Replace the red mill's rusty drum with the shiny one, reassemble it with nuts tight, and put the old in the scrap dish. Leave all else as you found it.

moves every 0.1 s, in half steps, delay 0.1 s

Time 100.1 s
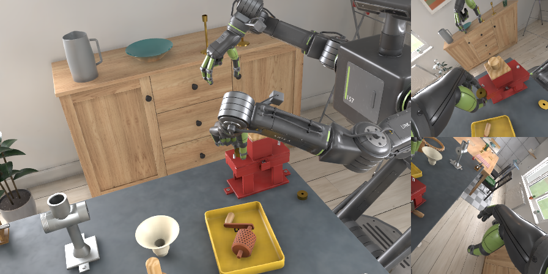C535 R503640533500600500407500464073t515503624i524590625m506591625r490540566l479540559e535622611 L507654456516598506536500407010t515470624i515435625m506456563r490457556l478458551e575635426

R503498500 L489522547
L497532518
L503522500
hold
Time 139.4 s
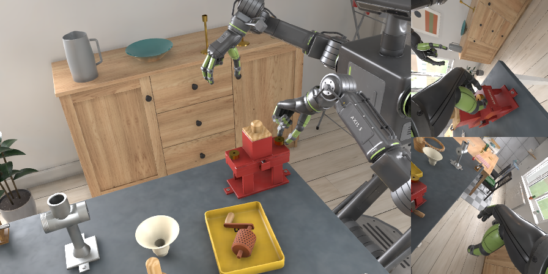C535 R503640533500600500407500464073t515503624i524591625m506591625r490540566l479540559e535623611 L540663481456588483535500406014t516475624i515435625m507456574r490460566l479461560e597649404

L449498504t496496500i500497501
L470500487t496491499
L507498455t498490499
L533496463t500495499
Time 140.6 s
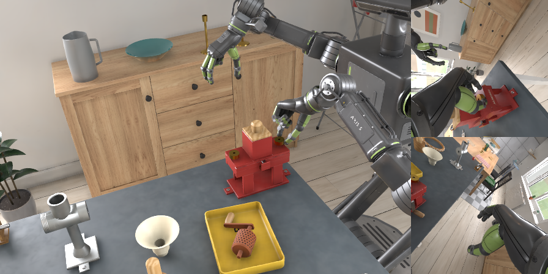C535 R503640533500600500407500464073t515503624i524591625m506591625r490540566l479540559e535623611 L539663481456588483535500406014t516475624i515435625m507456574r490460566l479461560e598648404

L449500504
L470500487t496492499
L507498455t498490499
L533496463t499495500i500499501
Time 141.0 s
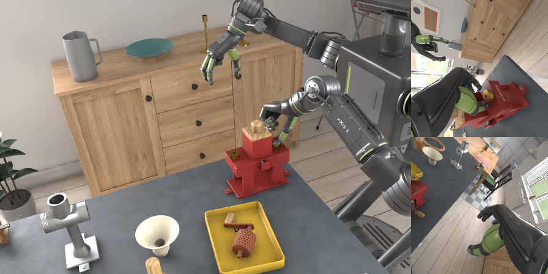C535 R502640533500600500407500464073t515503624i524590625m506591625r490540566l479540559e535623611 L531664478457589483535500406017t515477625i515433625m507456574r490460566l479461560e595649405

L542498497t501500500
L546500505
L551500496
L531500516i501509498
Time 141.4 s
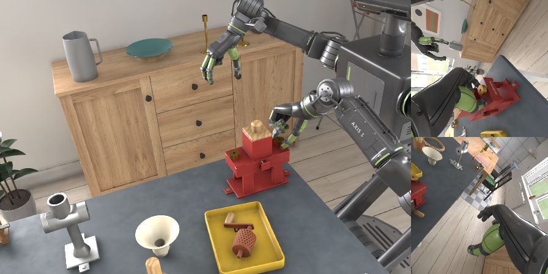C535 R503640533500600500407500464073t515503624i524590625m506591625r490540566l479540559e535623612 L538663475456588484535500406018t515473624i514425627m507456574r490460566l479461560e602650401

L498500546i501512498
L472500537
L463498502i500501500
L458496493i500499500
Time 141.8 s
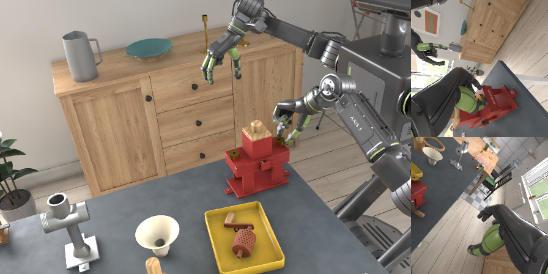C535 R503640533500600500407500464073t515503624i524590625m506591625r490540566l479540559e535623611 L539664481457588483535500406015t517475624i515434625m507456574r490460566l479461560e597649404

L448500503t495496500i500498501
L470500487t495491499
L507498455t497490498i500499500
L533496463t499495499e547498471
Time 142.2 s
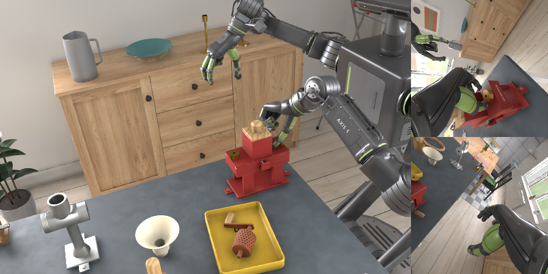C535 R502640533500600501407500464073t515503624i524590625m506591625r490540566l479540559e535623611 L531664478457589483536499407017t515477625i515432626m507456574r490460566l479461560e595650406

L544498495t501500500
L546500505t501502501
L551498496i501504500
L531500516i501509499
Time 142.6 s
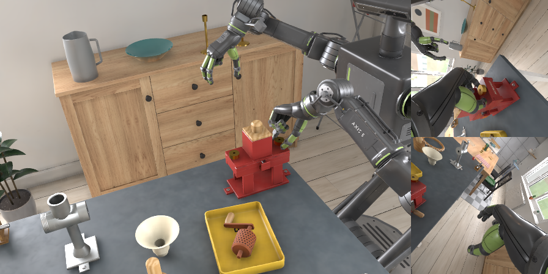C535 R503640533500600500407500464073t515503624i524590625m506591625r490540566l479540559e535623611 L538663475456588483535500406018t514473624i514424626m507456574r490460566l479461560e602649401

L498498546i501512499
L472498537
L462498501i500501500
L458498493i500498500
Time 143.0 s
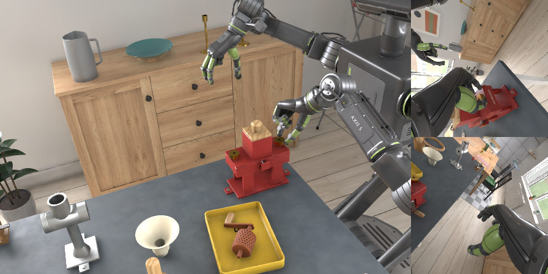C535 R503640533500600500407500464073t515503624i524590625m506591625r490540566l479540559e535623611 L540663481456588483535500406015t516475625i515434625m507456574r490460566l479461560e598648404

L449500504
L470500487t496492498
L507498455t497489498
L532498461t500496499
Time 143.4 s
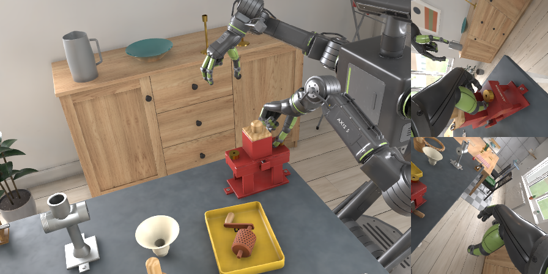C535 R502640533500600501407500464073t515503624i524590625m506591625r490540566l479540559e535623611 L531664478457589483535499406017t515476625i515432625m507456574r490460566l479461560e595649405

L542498497t501500500
L546498505
L551500496
L534500518t500501500i502510499
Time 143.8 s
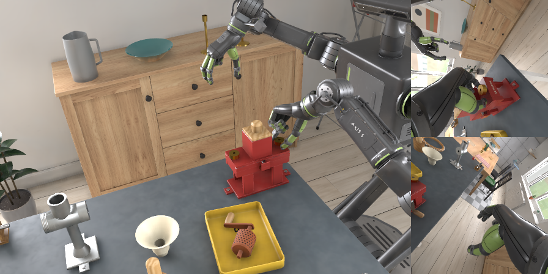C535 R502640533500600500407500464073t515503624i524590625m506591625r490540566l479540559e535623611 L538663474456588483536500407018t515473624i513424626m507456574r490460566l479461560e602650401

L501498548i502515498
L475498536
L464498501i500501500e488494506
L477498480i499498500e509496494
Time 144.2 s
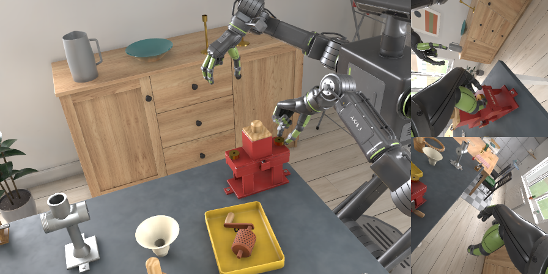C535 R503639533500600500407500464073t515503624i524590625m506591625r490540566l479540559e535623611 L540663481456588483535500406014t516475624i516435625m507456574r490460566l479461560e597649404

L490502477t493498500e513506492
L500502487t494497500e508510496
Lt496497500i500499501e504502498
Lt500499500
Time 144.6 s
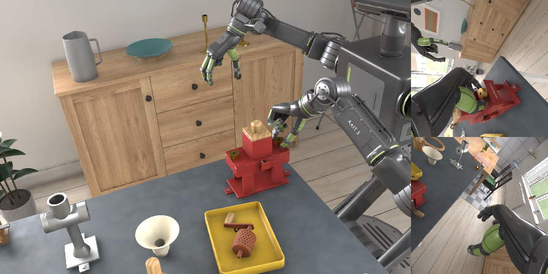C535 R502640533500600501407501464073t515503624i524591625m506591625r490540566l479540559e535623611 L537664477457589483536500407015t514474624i515433625m507456574r490460566l479461560e599649403

hold
Lt502501500
hold
L502498501
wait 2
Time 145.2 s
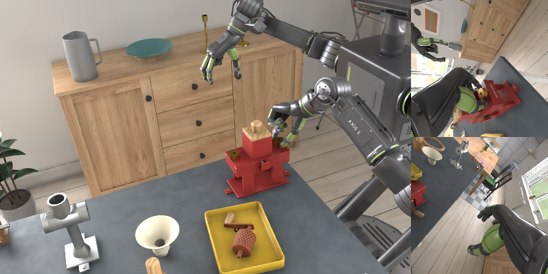C535 R503640533500600500407500464073t515503624i524590625m506591625r490540566l479540559e535623612 L537663477456588483535500406016t515475624i515432626m507456574r490460566l479461560e599649403

L500498503500486500500t500502500i500497500
L500500503502472501500t500503500i500496500
L500500503502468501500
L499498502500470500500
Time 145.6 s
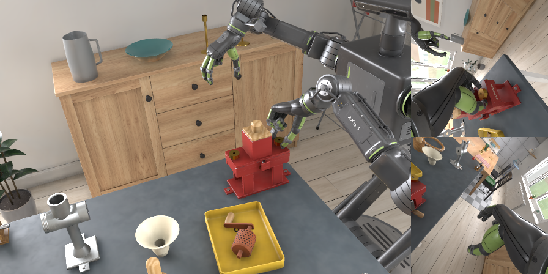C535 R503640533500600500407500464073t515503624i524590625m506591625r490540566l479540559e535623611 L537664477459588478548500412019t515477624i515429626m507456574r490460566l479461560e598648404

L499496502500482500500
hold
hold
Lt501493500i500508500
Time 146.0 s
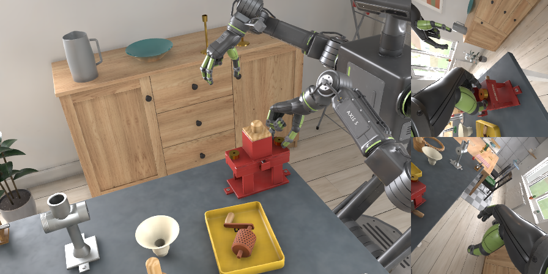C535 R503640533500600500407500464073t515503624i524590625m506591625r490540566l479540559e535623611 L536664477462588474557500418020t514478624i515428626m507456574r490460566l479461560e595646405

Lt501496499i500505499
Lt501486497i501514496m500500498r500500498l500500498
Lt502476493i503521492m500500497r500500497
Lt503469489i504526489m500500497r500500497l500500497
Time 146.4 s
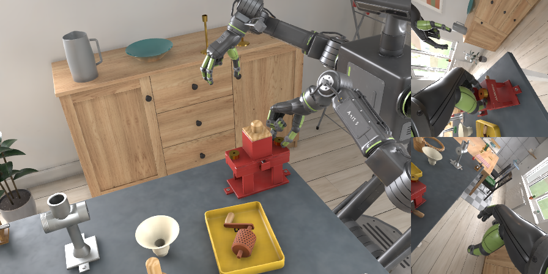C535 R503640533500600500407500464073t515503624i524590625m506591625r490540566l479540559e535623611 L536664477462588474557500418012t515474624i515437624m507456573r490460565l479461559e596646405

Lm500500497r500500497
Li501525489m500500497r500500497l501499498
Lt504472489i492525489m500500497r500500497l501499498
L514502505498502499500t508473489m500500497r500500497l501499498
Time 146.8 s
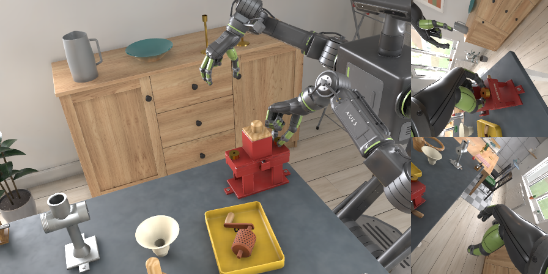C535 R502640533500600500407501464073t515503624i524591625m506591625r490540566l479540559e535623612 L535663477461588474558501418007t511470623i524439624m507456569r490460561l479460556e595646405

Lt512473489i499524489m500500497l500500498
Lt513473490m500500497r500499497l500500498
L508500503498504499500t514473489m500500497l500500498
L508498503498516499500i504523490r500499498l500499498
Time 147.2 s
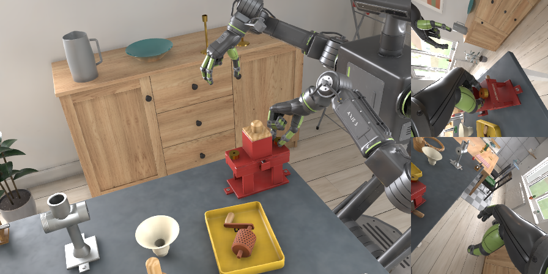C535 R503640533500600500407500464073t515503624i524590625m506591625r490540566l479540559e535623612 L536664477461588474557501418007t509469623i516439624m507456565r490459558l479460553e596647405

L507498500498528499500
L507498500500536500500t514473489m500499499r500499499l500499499
L507498500501538498500
L509500502501538498500
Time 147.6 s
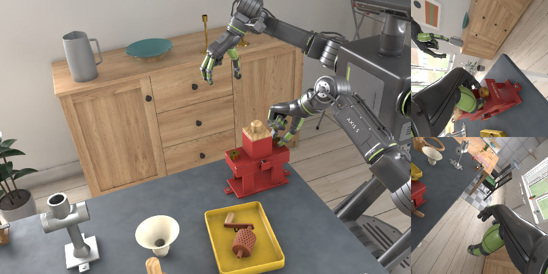C535 R503640533500600500407500464073t515503624i524590625m506591625r490540566l479540559e535623612 L536663477456588482538500407007t513469623i516438624m507455563r490458557l478458551e598648403

L508500503500538500500r499499499
L508500503500538500500
L508500503501538498500t507475490
L509500504501538498500
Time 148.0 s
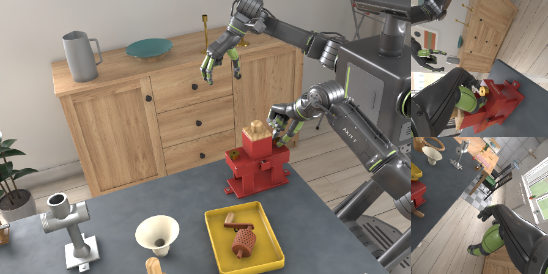C535 R502640533500600500407500464073t515503624i524590625m506591625r490540566l479540559e535623612 L535663476453588494512500401007t518468623i515437625m507455563r490457556l478458551e600651403

L509500504501538498500
L510500503501540498500e490506507
L510500503501540498500t502476491i505525489
L510500503501540498500
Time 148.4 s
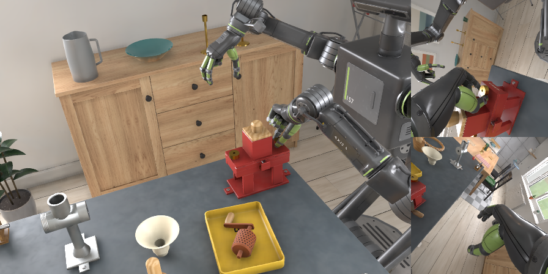C535 R502640533500600500407500464073t515503624i524590625m506591625r490540566l479540559e535623612 L535663477453588507484500401007t521468623i515437625m507455563r490457556l478458551e598653404

L510500503501538498500t499477491
L510500503501524498500
hold
L513500502
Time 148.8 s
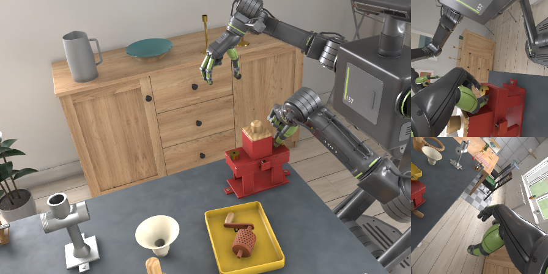C535 R502640533500600500407500464073t515503624i524590625m506591625r490540566l479540559e535623612 L534664477455588517465500406006t522468623i515438625m507455563r490457556l478458551e595655406

Lt497477491
Lt498482494i504519492
L517498501t499494498i501507498
L520496500498504499500t501501500i500499500
L518496499t501503500i500497500
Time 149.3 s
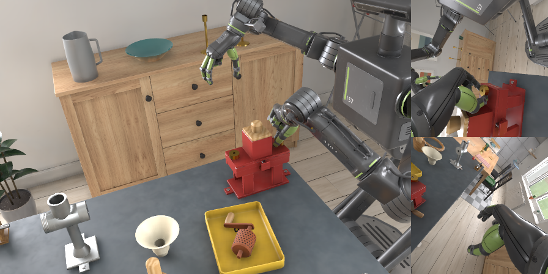C535 R502640533500600500407500464073t515503624i524590625m506591625r490540566l479540559e535623612 L535664477455588517465500406008t520469623i515437625m507455563r490457556l478458551e595655406

Lt501504500i500496500
Lt499506500i500493500m500502503r500500503l501502502
L501496498t496507500m500500506r500501504l501503503
L501476498t495505501m500500506r500502507l501502506
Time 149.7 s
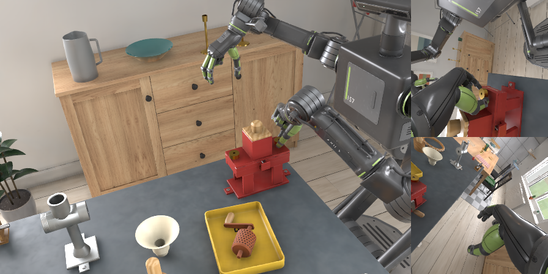C535 R503639533500600500407500464073t515503624i524590625m506591625r490540566l479540559e535623612 L537663477456588517464499407016t521474623i515431625m507455564r490457557l478459552e596654406

L505456494500498500500m499500506r500501504l500501505
L519452475500486500500m499501505r500499503
L535456454500474500500m500501504r500500502l500500502
L546460439500468500500m500500502r500500502
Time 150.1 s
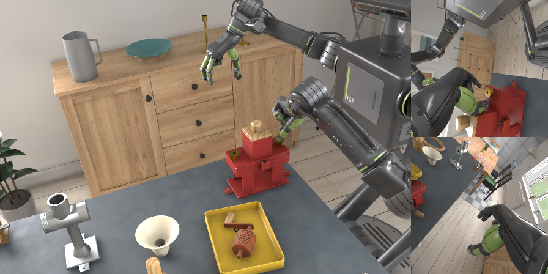C535 R502640533500600500407500464073t515503624i524590625m506591625r490540566l479540559e535623611 L538656474456588515468500405023t516480624i515427625m506456571r490459563l478461558e597651405

L550466435500466500500m500500502l501500502e580476461
L548468434500464500500r500500501e585476464
L545468434500464500500r500501501e579484472
L546468437500464500500t499500500e573488480
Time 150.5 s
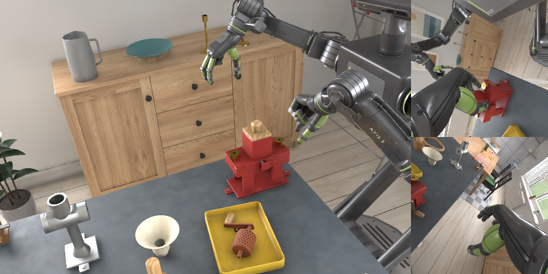C535 R503640533500600500407500464073t515503624i524590625m506591625r490540566l479540559e535623612 L548648460453588503493500400023t516480624i515427625m506457574r490459565l479461560e613646396

L546468437500464500500r500501501e575486484
L546468437500466500500e574486488
L543470440500468500500e565486494
L535474451500472500500e552490497
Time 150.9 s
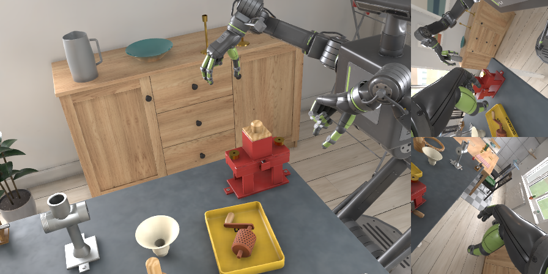C535 R503640533500600500407500464073t515503624i524590625m506591625r490540566l479540559e535623611 L558641445454588491520500402023t515480624i515427625m506457574r490460566l479461560e630643393

L525480464500480500500
L515490481498490499500
hold
hold
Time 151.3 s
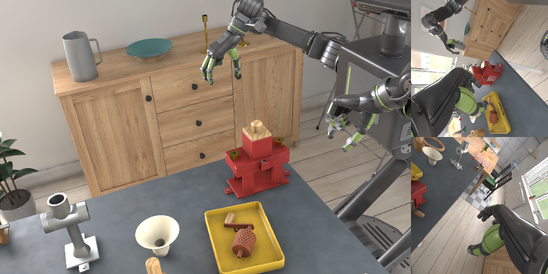C535 R503640533500600500407500464073t515503624i524590625m506591625r490540566l479540559e535623611 L564637436456588484535500406023t515480624i515427625m506457574r490460566l479461560e639642392

L500498503500500500500
hold
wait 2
L502498504
hold
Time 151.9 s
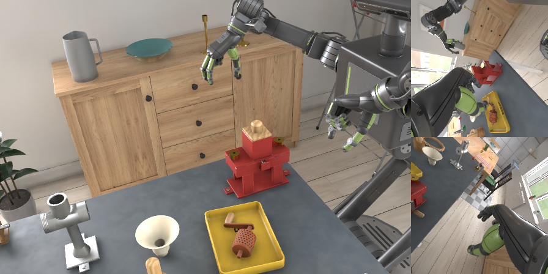C535 R503640533500600500407500464073t515503624i524590625m506591625r490540566l479540559e535623611 L564637436456588483535500406023t515480624i515427625m506457574r490460566l479461560e639642392

hold
hold
hold
hold
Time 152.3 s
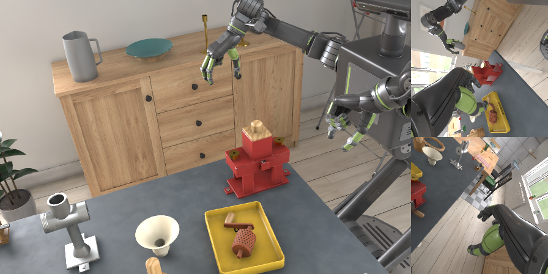C535 R503640533500600500407500464073t515503624i524590625m506591625r490540566l479540559e535623611 L564637436456588483535500406023t515480624i515427625m506457574r490460566l479461560e639642392

hold
hold
hold
hold
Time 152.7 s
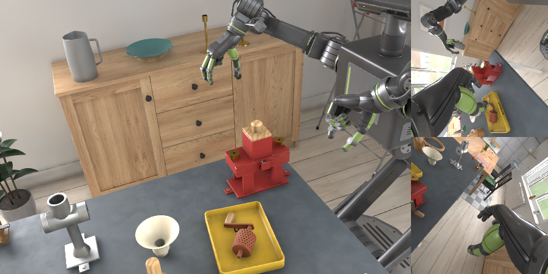C535 R503640533500600500407500464073t515503624i524590625m506591625r490540566l479540559e535623611 L564637436456588483535500406023t515480624i515427625m506457574r490460566l479461560e639642392

done
